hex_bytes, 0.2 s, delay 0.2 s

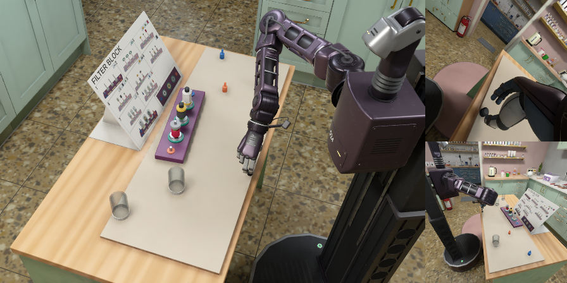R 161 1112 924, 0 100 0, -42 0 -91, 29, tips 12 19 105, 20 60 105, 5 60 105, -8 34 55, -18 33 50. Base. Camera 1168, 3 74 68, 100 -4 0

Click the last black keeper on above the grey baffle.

8057FF88A800800800A5B800800800800800800800800800800800800800800800800800800
